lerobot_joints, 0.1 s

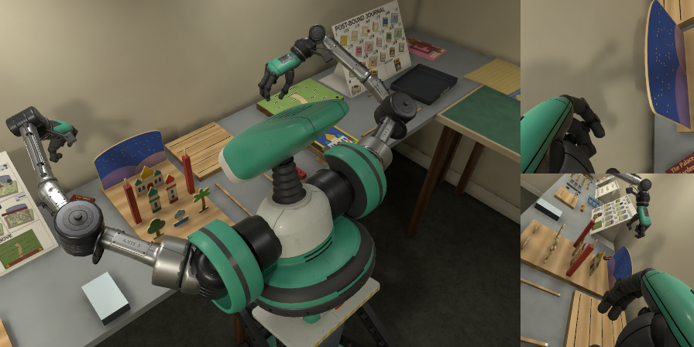R joints 122 78 -76 94 137 -86 -48, 478 -291 259, 6 24 -97, 24 94 25, 35, tips 15 22 124, 24 72 125, 6 72 125, -10 40 66, -21 39 60. L joints 124 42 -93 51 113 -70 -50, 722 302 198, 20 13 -97, -58 81 -1, 22, tips 17 -21 107, 17 -73 107, 7 -43 75, -9 -40 66, -21 -39 59. Torso joints 129. Base. Camera -363 477 992, 56 -47 -68, -65 -76 0
{"right_j1.pos": 121.7, "right_j2.pos": 78.0, "right_j3.pos": -75.5, "right_j4.pos": 94.1, "right_j5.pos": 137.5, "right_j6.pos": -86.4, "right_j7.pos": -47.8, "right_grip.pos": 37, "right_thumb_x.pos": 14.8, "right_thumb_y.pos": 21.6, "right_thumb_z.pos": 123.9, "right_index_x.pos": 23.7, "right_index_y.pos": 71.9, "right_index_z.pos": 125.2, "right_middle_x.pos": 6.5, "right_middle_y.pos": 72.0, "right_middle_z.pos": 125.2, "right_ring_x.pos": -9.7, "right_ring_y.pos": 40.2, "right_ring_z.pos": 65.8, "right_little_x.pos": -21.4, "right_little_y.pos": 39.1, "right_little_z.pos": 59.8, "left_j1.pos": 124.4, "left_j2.pos": 42.1, "left_j3.pos": -93.1, "left_j4.pos": 51.4, "left_j5.pos": 113.3, "left_j6.pos": -69.7, "left_j7.pos": -50.1, "left_grip.pos": 23, "left_thumb_x.pos": 17.0, "left_thumb_y.pos": -21.1, "left_thumb_z.pos": 106.6, "left_index_x.pos": 17.1, "left_index_y.pos": -72.9, "left_index_z.pos": 107.5, "left_middle_x.pos": 6.6, "left_middle_y.pos": -43.2, "left_middle_z.pos": 74.5, "left_ring_x.pos": -9.5, "left_ring_y.pos": -40.0, "left_ring_z.pos": 65.5, "left_little_x.pos": -21.3, "left_little_y.pos": -38.7, "left_little_z.pos": 59.4, "t1.pos": 128.5, "forward.pos": 0.0, "left.pos": 0.0, "turn_left.pos": 0.0}

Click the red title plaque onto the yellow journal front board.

{"right_j1.pos": 121.7, "right_j2.pos": 77.9, "right_j3.pos": -75.5, "right_j4.pos": 94.2, "right_j5.pos": 137.4, "right_j6.pos": -86.3, "right_j7.pos": -47.7, "right_grip.pos": 37, "right_thumb_x.pos": 15.0, "right_thumb_y.pos": 21.8, "right_thumb_z.pos": 123.9, "right_index_x.pos": 23.4, "right_index_y.pos": 72.7, "right_index_z.pos": 125.1, "right_middle_x.pos": 6.5, "right_middle_y.pos": 71.9, "right_middle_z.pos": 125.2, "right_ring_x.pos": -9.8, "right_ring_y.pos": 40.2, "right_ring_z.pos": 65.8, "right_little_x.pos": -20.8, "right_little_y.pos": 39.0, "right_little_z.pos": 59.1, "left_j1.pos": 123.7, "left_j2.pos": 47.2, "left_j3.pos": -93.7, "left_j4.pos": 58.5, "left_j5.pos": 110.4, "left_j6.pos": -64.3, "left_j7.pos": -45.8, "left_grip.pos": 23, "left_thumb_x.pos": 17.4, "left_thumb_y.pos": -21.7, "left_thumb_z.pos": 106.2, "left_index_x.pos": 17.1, "left_index_y.pos": -72.9, "left_index_z.pos": 107.4, "left_middle_x.pos": 6.6, "left_middle_y.pos": -43.2, "left_middle_z.pos": 74.6, "left_ring_x.pos": -9.5, "left_ring_y.pos": -40.0, "left_ring_z.pos": 65.7, "left_little_x.pos": -21.2, "left_little_y.pos": -38.7, "left_little_z.pos": 59.4, "t1.pos": 128.5, "forward.pos": 0.0, "left.pos": 0.1, "turn_left.pos": 0.0}
